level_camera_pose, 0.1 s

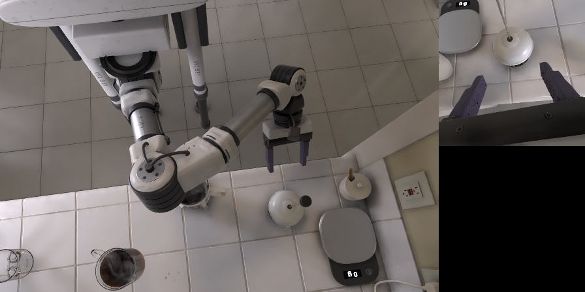R 176 782 194, 10 73 -68, -97 -7 -22, 79. Camera 924, 0 96 30, 100 0 0
R544695299510573432403493478079

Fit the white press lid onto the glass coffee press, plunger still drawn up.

R545699292511570429403493478079
